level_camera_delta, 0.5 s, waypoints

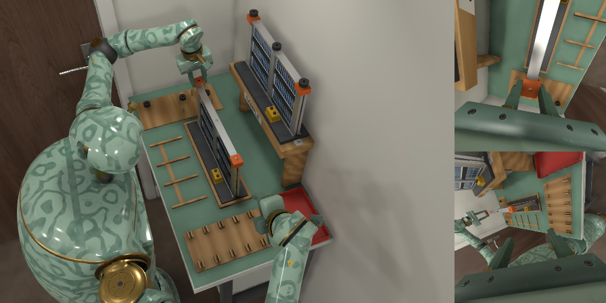R 89 934 542, -25 71 66, 26 70 -66, 69. L -91 1027 1107, 11 99 5, -92 12 -36, 32. Base. Camera 1259, 1 79 61, 100 -1 0

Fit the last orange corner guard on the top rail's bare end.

R500500500 L500516500499501499495 B500500500
